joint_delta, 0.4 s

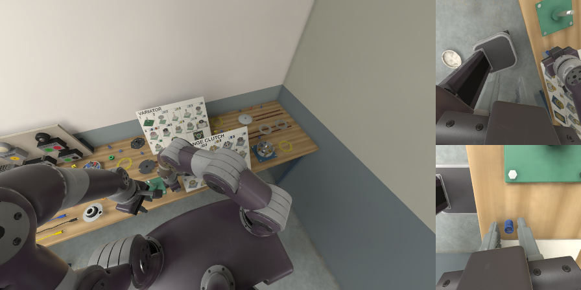R joints -41 59 36 63 0 22 -59, 381 93 883, 0 0 -100, 98 18 0, 30. L joints -4 -18 32 139 0 27 62, 238 179 1158, -1 0 -100, 85 -53 -1, 29. Torso joints 889. Base. Camera 10 -23 1754, 54 -20 -82, -34 -94 0

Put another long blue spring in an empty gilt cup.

R500513498490499496500500 B500500500
